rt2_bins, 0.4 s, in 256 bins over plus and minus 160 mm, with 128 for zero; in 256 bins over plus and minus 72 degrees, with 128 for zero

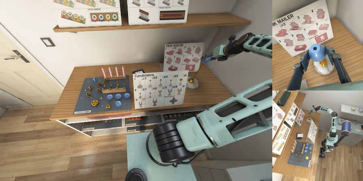R 557 -501 298, 65 -16 -74, -23 -97 1, 54. Base. Head -7 53. Camera -6 126 713, 60 -7 -80, -11 -99 0

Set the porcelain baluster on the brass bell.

0 128 128 121 127 128 128 173 128 128 128 128 128
